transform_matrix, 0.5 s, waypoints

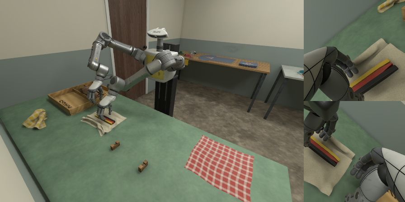R 724 -88 895, 0 0 -100, 99 16 0, 44, tips 14 20 134, 25 81 135, 6 82 136, -11 82 131. L 776 74 861, 1 0 -100, -100 -3 -1, 46, tips 13 -19 134, 25 -82 136, 7 -82 135, -12 -83 131. Base. Camera 1196 767 1410, -70 -52 -50, -61 79 3
right matrix: -0.163 0.987 0.003 0.724 0.987 0.163 0.000 -0.088 -0.001 0.003 -1.000 0.895; gripper: 0.044; thumb: 0.014 0.020 0.134; index: 0.025 0.081 0.135; middle: 0.006 0.082 0.136; ring: -0.011 0.082 0.131
left matrix: 0.035 -0.999 0.015 0.776 -0.999 -0.035 -0.004 0.074 0.005 -0.015 -1.000 0.861; gripper: 0.046; thumb: 0.013 -0.019 0.134; index: 0.025 -0.082 0.136; middle: 0.007 -0.082 0.135; ring: -0.012 -0.083 0.131
base: 0.000 0.000 0.000

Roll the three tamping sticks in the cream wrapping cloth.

right matrix: -0.163 0.987 0.006 0.726 0.987 0.163 0.001 -0.046 0.000 0.006 -1.000 0.869; thumb: 0.014 0.021 0.135; middle: 0.006 0.081 0.136; ring: -0.012 0.081 0.131
left matrix: 0.000 -1.000 0.009 0.730 -1.000 0.000 -0.002 0.123 0.002 -0.009 -1.000 0.860; ring: -0.012 -0.082 0.131
